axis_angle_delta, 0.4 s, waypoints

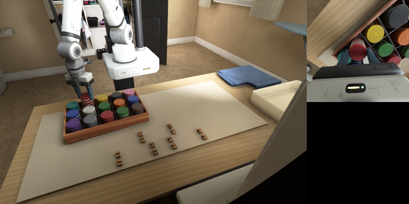R 381 -271 116, 0 1 -100, 56 83 1, 53. Base. Camera 1115 -190 559, -76 27 -59, 36 93 -2

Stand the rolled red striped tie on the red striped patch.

position: 0.0 0.1 -3.6; rotation: -0.98 -0.17 0.05 0.1; gripper: 4.4
base: 0.0 0.0 0.0
